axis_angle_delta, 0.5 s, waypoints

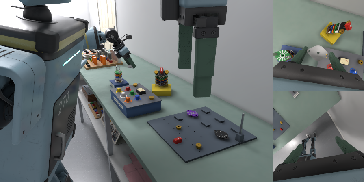R 397 -312 442, 0 0 -100, 0 -100 0, 110. L 256 683 184, 46 20 -86, 40 -92 1, 74. Base. Camera 325 -639 547, -3 93 -37, 100 2 -4

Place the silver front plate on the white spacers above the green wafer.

right position: 0.0 0.0 0.0
left position: -8.8 8.3 -0.3; rotation: 0.60 0.72 0.36 0.2; gripper: 7.0
base: 0.0 0.0 0.0
